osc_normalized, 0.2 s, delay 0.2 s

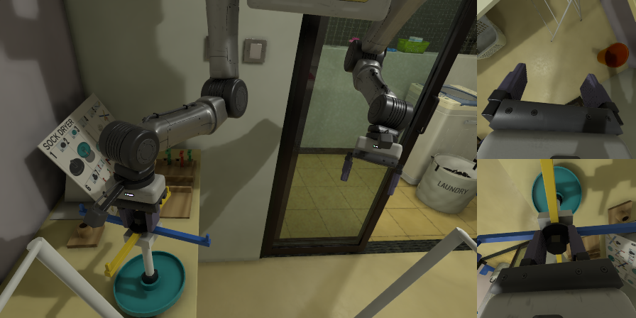R 412 -274 233, 0 0 -100, 5 -100 0, 39. L 196 198 274, 48 -12 -87, -42 -90 -11, 94. Base. Camera 777 -31 645, -84 -13 -53, -20 98 8

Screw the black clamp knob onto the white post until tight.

[-0.002, 0.000, 0.024, 0.000, -0.002, 0.183, 0.16, 0.000, 0.000, 0.000, 0.000, 0.000, 0.000, -1.00, 0.000, 0.000, 0.000]
